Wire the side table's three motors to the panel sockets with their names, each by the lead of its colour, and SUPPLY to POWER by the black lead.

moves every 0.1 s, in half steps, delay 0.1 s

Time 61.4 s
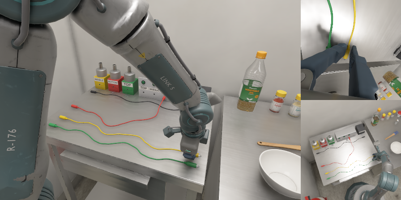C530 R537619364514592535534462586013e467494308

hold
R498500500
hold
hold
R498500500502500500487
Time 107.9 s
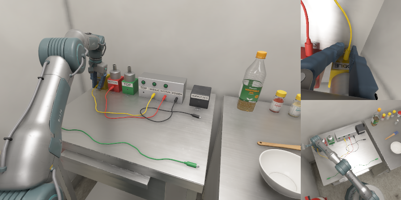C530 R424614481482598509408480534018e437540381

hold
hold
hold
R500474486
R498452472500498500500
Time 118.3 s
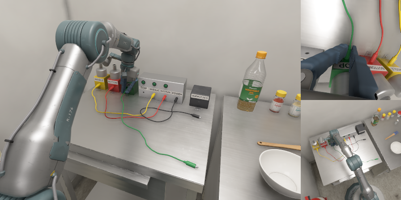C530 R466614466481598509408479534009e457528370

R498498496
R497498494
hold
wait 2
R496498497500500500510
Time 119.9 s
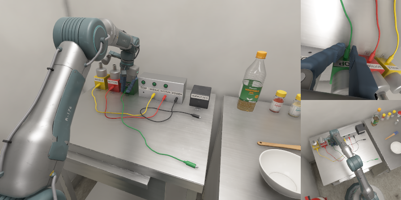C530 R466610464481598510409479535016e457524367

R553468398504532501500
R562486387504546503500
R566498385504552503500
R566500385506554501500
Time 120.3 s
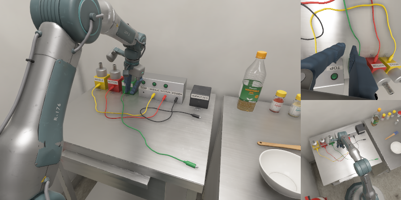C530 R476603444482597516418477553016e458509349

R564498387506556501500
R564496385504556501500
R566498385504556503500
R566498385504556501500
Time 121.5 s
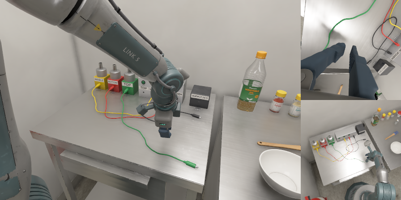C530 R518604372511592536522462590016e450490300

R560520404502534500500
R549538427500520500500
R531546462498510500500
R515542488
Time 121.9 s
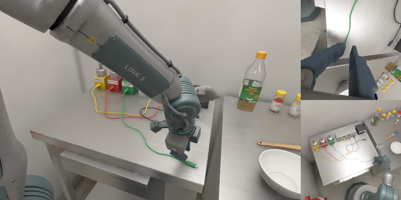C530 R530608352519592535545460580016e451490298

R504524501
R500508502
R500500500
hold
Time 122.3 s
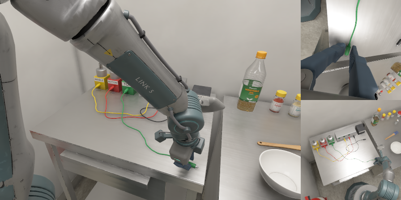C530 R532614351520592534547461579016e456491300

hold
hold
R501506504500498500500
R503514508500498498497
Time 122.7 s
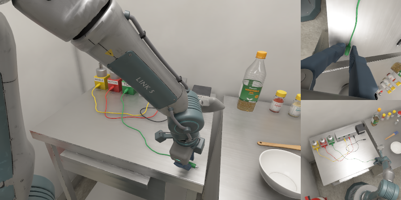C530 R532615351520592534547461579016e456491300

R503518510
R501518506
R500514502
R502510500
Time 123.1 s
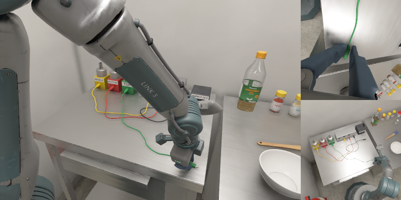C530 R533619353520592534546461580013e460492302

hold
R498500498
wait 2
R498500498500500500487
hold
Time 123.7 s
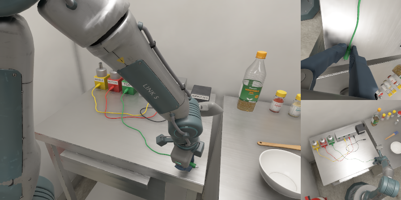C530 R533620353520592534546461580013e461492303

hold
hold
hold
hold
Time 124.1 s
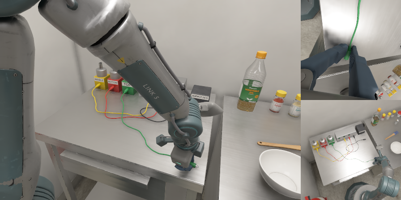C530 R533620353520592533546461580010e461492303

R492482513
R481464529500496500500
R472442548500486500500
R464434561500476498500
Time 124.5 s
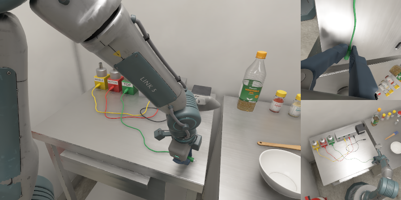C530 R531616357519592533544461581010e459492303

R454450579496462499500
R445472590496448499500
R444490596496442499500
R442496594496442499500
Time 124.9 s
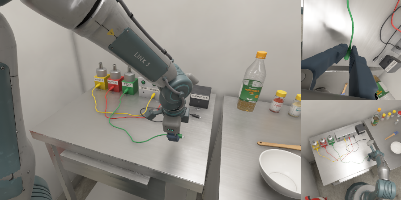C530 R521607374511593534517464592010e454491304

R442500594494442499500
R442500594496440499500
R442502594496440499500
R441500592496442499500
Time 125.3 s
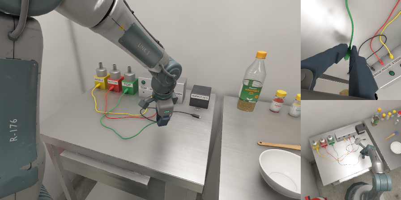C530 R510607395498595531477469592010e459493313

R443500592494442499500
R444500594494442499500
R444502594496442499500
R443502592496442499500
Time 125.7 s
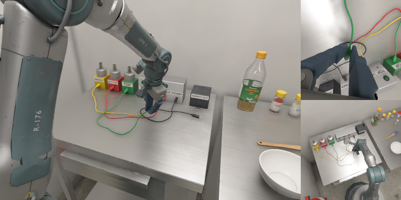C530 R500608412490596524444474579010e462498327

R443500592496442499500
R445502592494444499500
R451508591496452499500
R461516588498464498500
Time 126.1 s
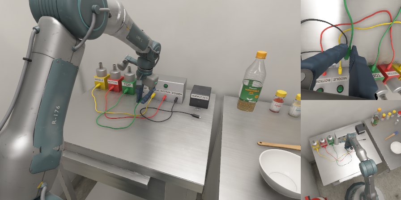C530 R488609434483598513414479546010e463507344

R476522568500480500500
R494526547500492500500
R506516533
R508504527
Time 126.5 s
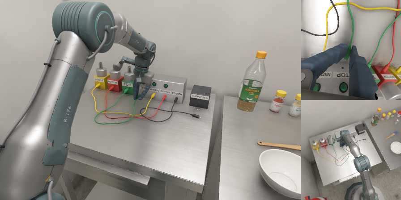C530 R484614448482598509408480535010e464517358

R507498521
R504496516
R503498508
R500498502
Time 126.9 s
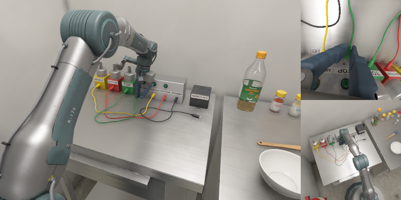C530 R486614452482598509408480535010e465521362

R500496500
hold
hold
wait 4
R501498504
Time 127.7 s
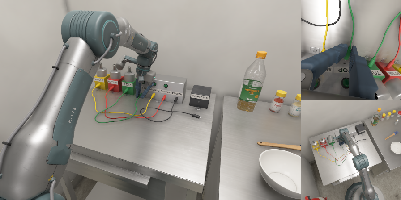C530 R486614453482598509408480535010e466522362

R501498510
R504498514
R504496514
R504496512
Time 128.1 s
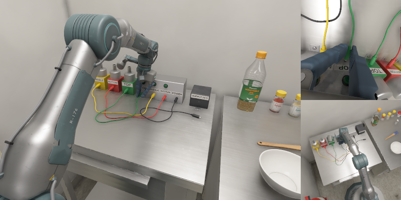C530 R487614455482598509408480535010e466523364

R503496510
R502496512
R502496512
R502496512
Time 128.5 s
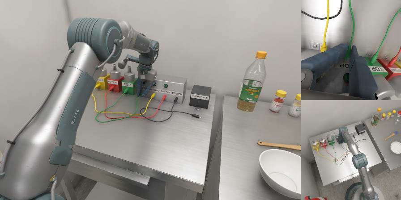C530 R488614457481598508409480535010e467526366

R501496510
hold
hold
R498498502
R498498498
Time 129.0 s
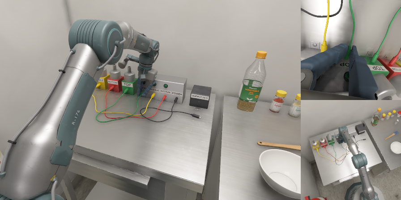C530 R488614457481598508409480535010e467527366

R496498497502498500500
hold
hold
hold
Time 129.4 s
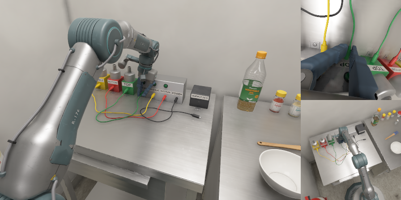C530 R488614457482598509408480534010e467526366

R496498497
hold
hold
R496498497500500500510
R496498499500500500507
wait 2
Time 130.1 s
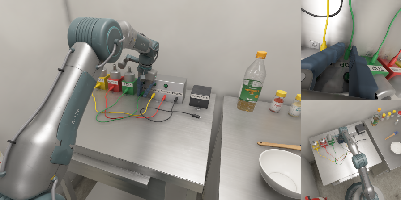C530 R488614457482598509408480535020e467526366

hold
hold
hold
R499474490
R505452479500502500500
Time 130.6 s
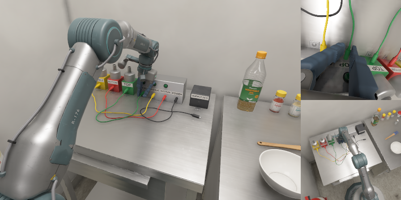C530 R488614457482598509408480534017e467526366

R527442462502518502500
R552454451504536501500
R564472451506548503500
R563488460506556503500
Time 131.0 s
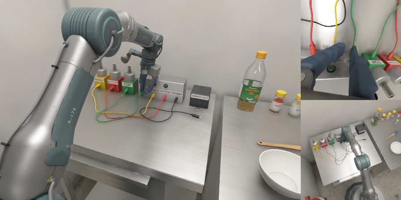C530 R494605451482598513414478545017e468518358

R564498464506558501500
R562498462506558501500
R561496460508558501500
R563496460508560501500
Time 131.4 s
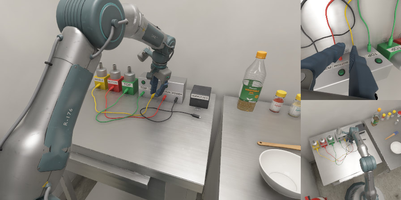C530 R507604443487596524440474575017e471512349

R563498460506558501500
R564498462506558501500
R564498462508558501500
R563496460508558501500
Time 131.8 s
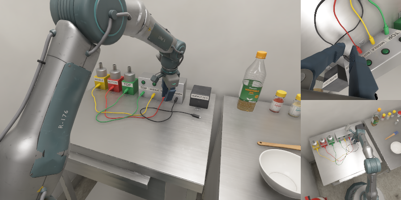C530 R521604435498595532477469592017e472508341

R565496459506558501500
R566496461506558501500
R565500459506560501500
R563502460506558501500
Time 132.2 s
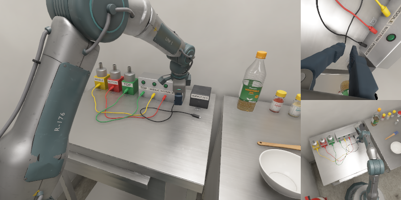C530 R533604427508593535513464593017e474506336

R564518464506550501500
R559538470504538499500
R540546483502520500500
R516540496
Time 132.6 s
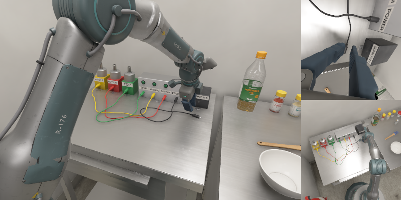C530 R549608419521592533550461577017e478507335

R502522502
R498508502500500498500
hold
hold
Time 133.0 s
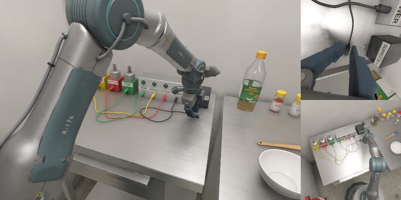C530 R551615419522592533552461576017e480509337

R500506502
R503514506500500500496
R503520508
R503518506
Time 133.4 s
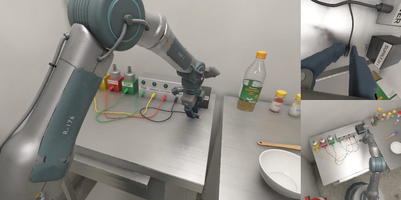C530 R551616419522592532552461576017e481510338

R500514502
R500508500
R498504498
hold
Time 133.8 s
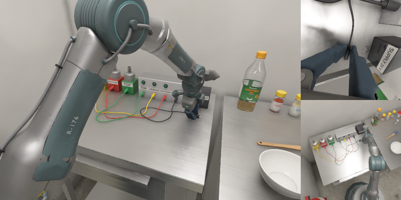C530 R552620421522592532552461576013e482512340

hold
R498500498500500500487
hold
hold
hold
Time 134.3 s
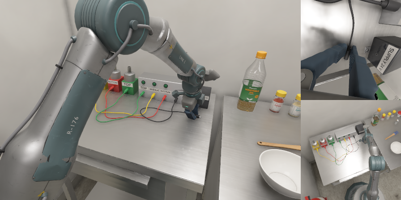C530 R552620421522592532552461576011e483512340

hold
hold
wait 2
R498486498498492500500
R498474498498484498500
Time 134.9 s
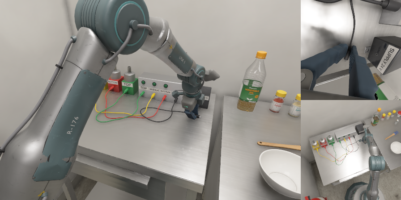C530 R552620421522592532552461576010e483512340

R500472498498468498500
R498482498496454499500
R498490498494446499500
R496494499494446497500
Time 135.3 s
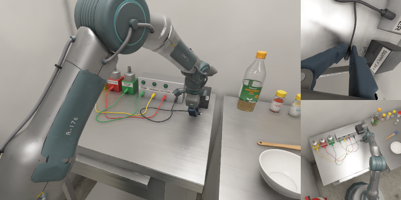C530 R552616421516593534534463586010e483511338

R496492499494446497500
R496492499494446499500
R496492499494446499500
R496494497494446499500
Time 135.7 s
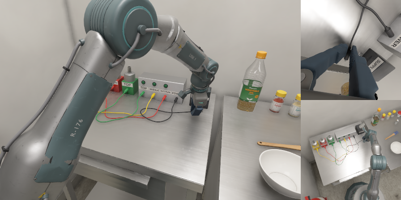C530 R552615421504594533496467594010e487514339

R496492497494446499500
R498492496494446499500
R498492498494446497500
R498492498494446497500
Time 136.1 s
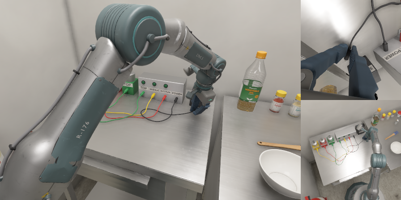C530 R551614421493596529459471587010e491518341

R498494498494446499500
R500494498494446499500
R500496498494446499500
R500496500494448497500
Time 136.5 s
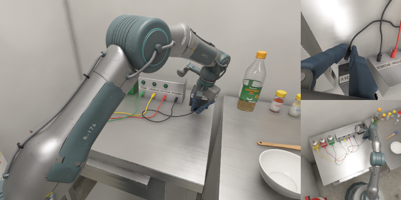C530 R551613421485597520428475565010e494523345

R502498504494454497500
R507502507494460499500
R508502515498476500500
R507500521
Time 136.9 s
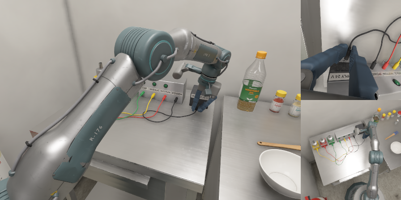C530 R552613421482598511411479541010e498530350

R505496520
R504496514500500498500
R503496508
R499498504
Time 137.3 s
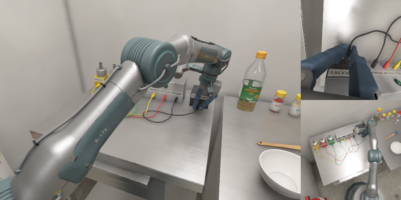C530 R554614426481598509408479534010e499535353

hold
hold
R500496498
hold
